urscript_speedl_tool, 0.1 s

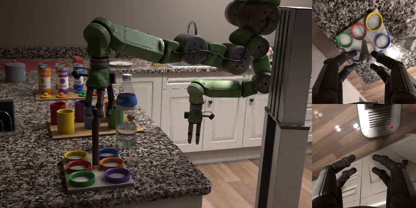R 206 662 1807, 0 100 0, -16 0 -99, 40, tips 18 -28 147, 18 28 146, -18 28 146, -18 -28 146. L -163 362 1185, 0 100 0, 26 0 97, 33, tips 18 24 147, 18 -25 146, -18 -24 147, -18 24 146. Base. Camera 1471, 1 26 96, 100 -3 0

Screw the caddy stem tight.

speedl(in_tool([0.000, 0.000, 0.000, 0.00, 0.00, 0.00]), a=5) # right
rq_move(174) # right
set_thumb([0.000, 0.000, 0.000]) # right
set_index([0.000, 0.000, 0.000]) # right
set_middle([0.000, 0.000, 0.000]) # right
set_ring([0.000, 0.000, 0.000]) # right
speedl(in_tool([-0.005, 0.000, 0.001, 0.00, 0.00, 0.16]), a=5) # left
rq_move(219) # left
set_thumb([0.000, 0.000, 0.000]) # left
set_index([0.000, 0.015, 0.000]) # left
set_middle([0.000, 0.000, 0.000]) # left
set_ring([0.000, 0.000, 0.000]) # left
set_base([0.000, 0.000, 0.00])
